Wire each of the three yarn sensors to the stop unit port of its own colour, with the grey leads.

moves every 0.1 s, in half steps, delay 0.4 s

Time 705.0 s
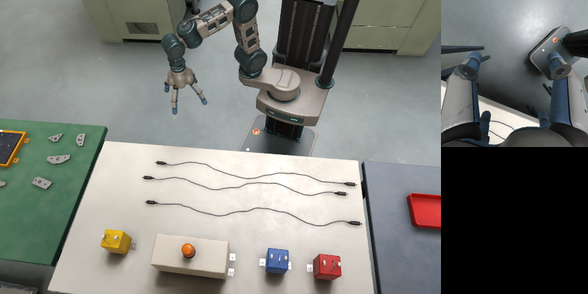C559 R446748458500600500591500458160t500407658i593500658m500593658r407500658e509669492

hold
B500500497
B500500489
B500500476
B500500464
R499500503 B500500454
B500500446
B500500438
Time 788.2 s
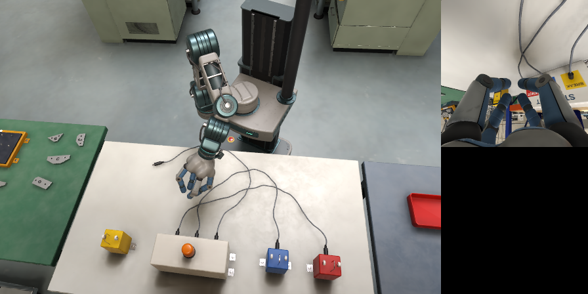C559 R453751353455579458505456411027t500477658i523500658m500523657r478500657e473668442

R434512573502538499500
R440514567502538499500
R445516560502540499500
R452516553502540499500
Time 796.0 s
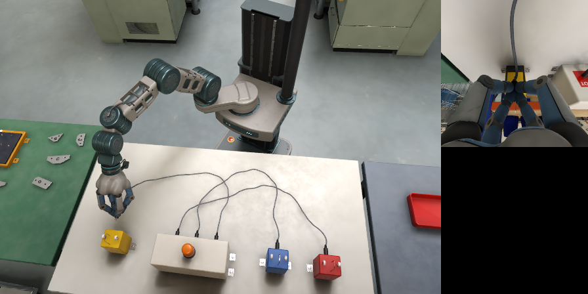C559 R393750330491582444561460432005t500485654i514500654m500509657r493500657e438687424

hold
hold
hold
R500510500
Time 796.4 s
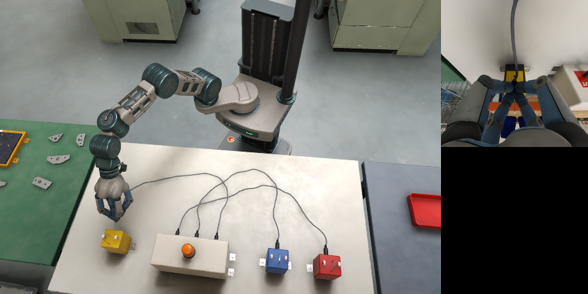C559 R393750328492583444562460433005t500485654i514500654m500509657r493500657e437688422

R500520500
R500534500502498499500e492514496
R499540498e492518496
R500544493e493518490
R500542490503500500500e495518486
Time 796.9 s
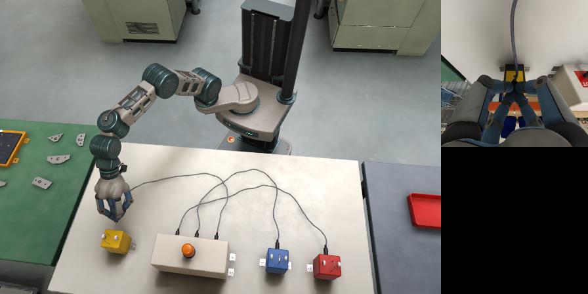C559 R393752327492583444562460433005t500485654i514500654m500509657r493500657e437688422

R499530488
R498516487
R499504488
R499500488
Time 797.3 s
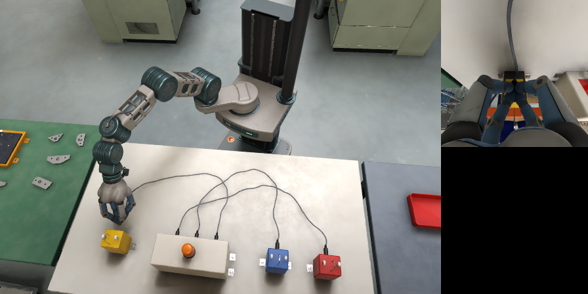C559 R393760327493583445563460433005t500485654i514500654m500509657r493500657e435692420

R498498491
R500500493
R501500494
R501500494498500501500
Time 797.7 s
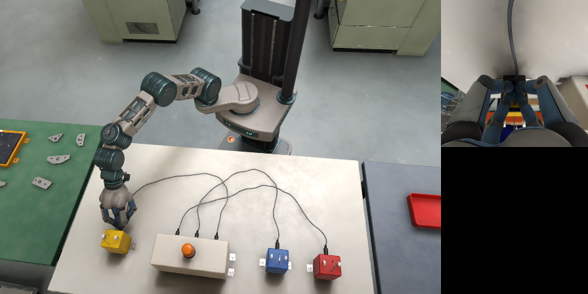C559 R392763324493584446563461432005t500485654i514500654m500509657r493500657e435694418

R500500493496500501500t500522486i466500473m500460465r539500465
R500500493494500502500t500525483i462500468m500457459r542500459
R501500492491498502500t500527480i459500463m500454453r545500453
R501498492490498503500
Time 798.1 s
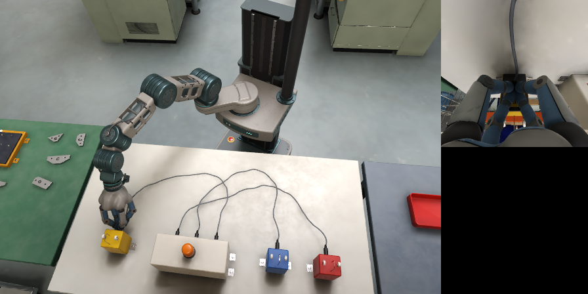C559 R392763323493584446563461432005t500485654i514500654m500509657r493500657e435695417

R501498492488500501500t500527481r545500454
R502496489488500501500
R504496485
R503496480
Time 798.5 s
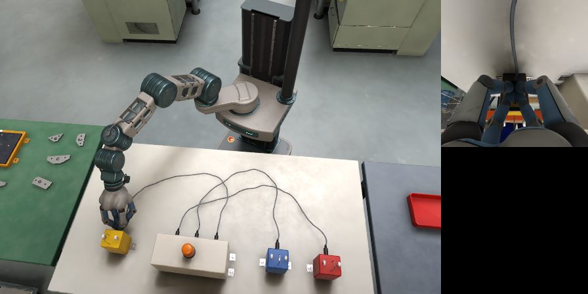C559 R392763323493581442563459434005t500485654i514500654m500508657r493500657e435694419

R505496476
R505494474
hold
hold
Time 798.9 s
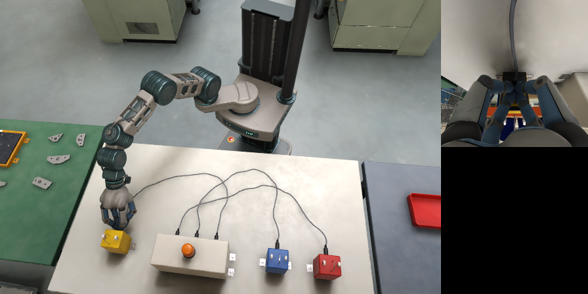C559 R392764322492579439563456436005t500485654i514500654m500508657r493500657e435694420

R505498486
R503498490
R504498495
R502498496
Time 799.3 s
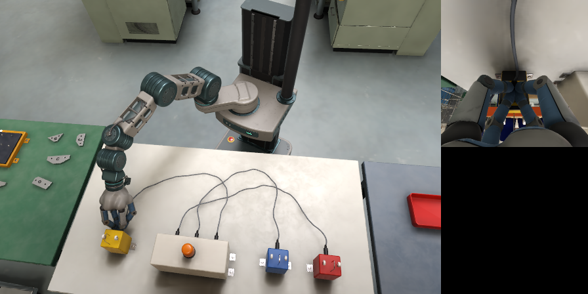C559 R392763321492579439563457435005t500485654i514500654m500508657r493500657e435695419

R502498499
R501498502
R501498502
R502498503
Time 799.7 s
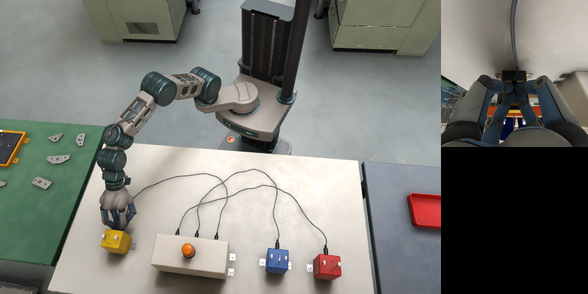C559 R392763321492578438563456436005t500485654i514500654m500508657r493500657e435694419

hold
hold
R502496499i460500464m500455454r544500455
Rt500520488i468500476m500465469r534500470
R501490502t500506498i489500494m500490490r508500491
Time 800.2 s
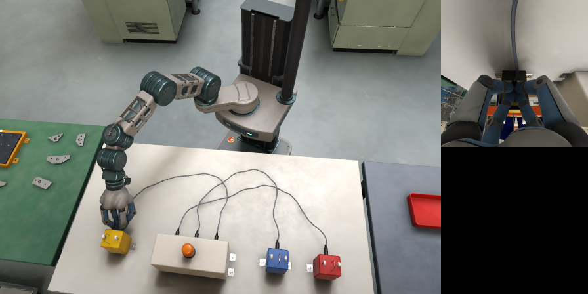C559 R392763321492578438564456437005t500485654i514500654m500508657r493500657e435694420

R501484504t500494503i506500502m500511500r487500500
R501476512t500493503i509500503m500513501r485500501
R503468520t500490503i513500503m500514502r485500502
R504464529t500482501i520500502m500521501r479500501
R504458536t500474501i527500501m500528501r472500501
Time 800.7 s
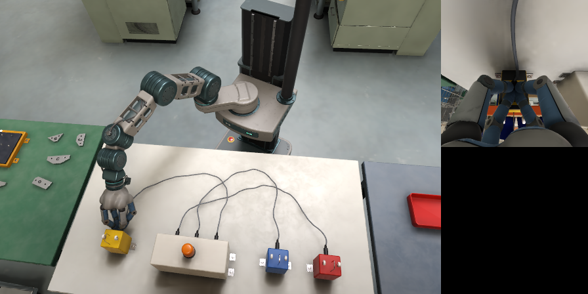C559 R392762321492578438564456437007t500484655i515500655m500510656r491500655e435693420

R507448554t500473500i527500500m500529500r471500500
R509440573t500483500r480500500
R513436585
R511440586
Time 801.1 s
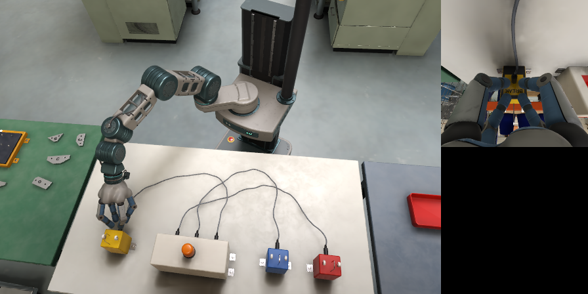C559 R393755326492578438564456437043t500468658i531500658m500530657r470500657e437689426

R511448576
R509458563
R507468547
R505476534
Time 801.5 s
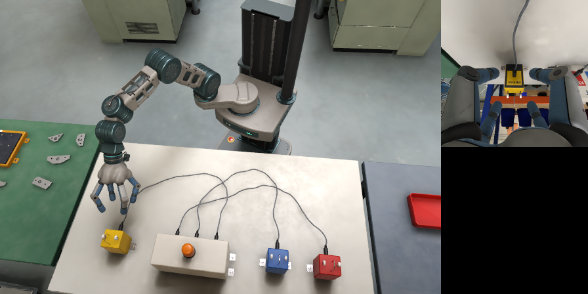C559 R395743341492578437564456437088t500446658i554500657m500554657r446500657e442679441

R502484523
R501490514
hold
hold
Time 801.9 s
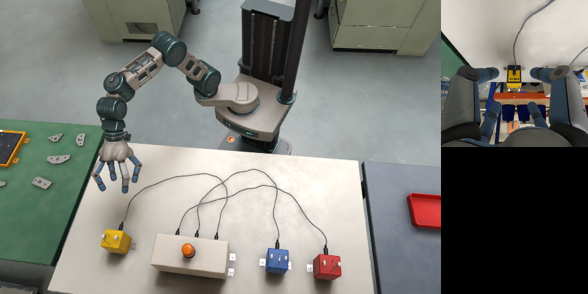C559 R397734354492578437564456437089t500446658i554500657m500554657r446500657e445675450

R500500500
hold
hold
hold
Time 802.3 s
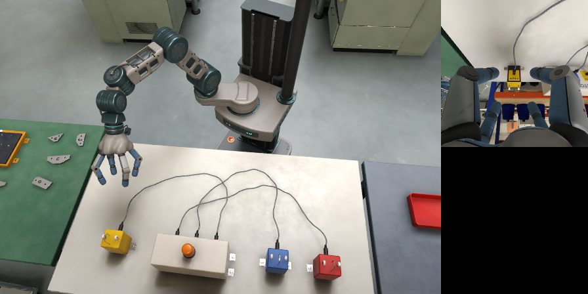C559 R397733356492578438564456437089t500446658i554500657m500554657r446500657e446675451

hold
hold
hold
hold
